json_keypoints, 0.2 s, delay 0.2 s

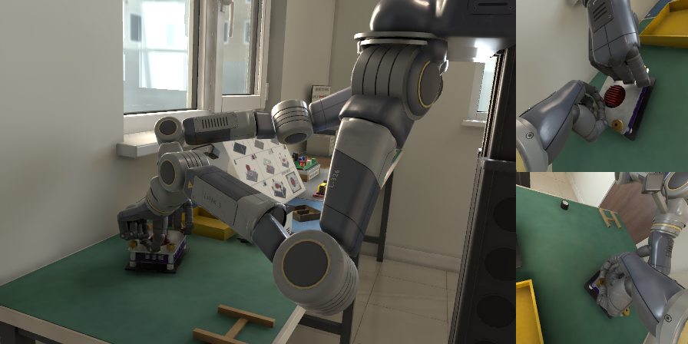R 512 105 43, 0 0 -100, -65 76 0, 1, tips 13 35 106, 22 59 108, 7 44 71, -10 40 63, -21 39 57. L 522 215 38, 11 -3 -99, -94 33 -11, 0, tips 18 -41 104, 21 -51 106, 7 -45 63, -10 -43 56, -22 -42 51. Base. Camera 6 882 386, 38 -90 -21, -92 -40 5
{"right": {"points": [511.6, 105.6, 163.2, 518.4, 97.6, 43.2, 504.8, 113.4, 43.2], "thumb": [13.0, 35.2, 106.2], "index": [22.4, 58.6, 108.2], "middle": [6.5, 43.6, 70.8], "ring": [-9.9, 40.5, 62.8], "little": [-21.0, 39.0, 57.4]}, "left": {"points": [509.4, 219.0, 157.0, 512.8, 218.4, 36.6, 531.5, 211.9, 38.8], "thumb": [17.6, -40.6, 103.6], "index": [21.0, -50.5, 105.6], "middle": [6.6, -45.3, 62.7], "ring": [-10.1, -42.7, 56.0], "little": [-22.0, -42.1, 50.7]}, "base": [0.0, 0.0, 0.000]}

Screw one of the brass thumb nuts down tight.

{"right": {"points": [512.8, 105.7, 162.3, 519.0, 97.9, 42.3, 506.0, 113.1, 42.3], "thumb": [19.7, 37.5, 104.1], "index": [19.2, 55.3, 106.2], "middle": [6.5, 43.6, 70.9], "ring": [-10.0, 40.4, 62.9], "little": [-20.6, 39.0, 57.5]}, "left": {"points": [509.6, 218.7, 144.5, 511.2, 218.9, 24.1, 529.9, 212.3, 25.9], "thumb": [18.2, -45.4, 102.7], "index": [20.6, -45.1, 104.0], "middle": [6.6, -44.8, 63.4], "ring": [-10.4, -42.6, 56.1], "little": [-21.7, -42.1, 50.5]}, "base": [0.1, 0.0, 0.000]}
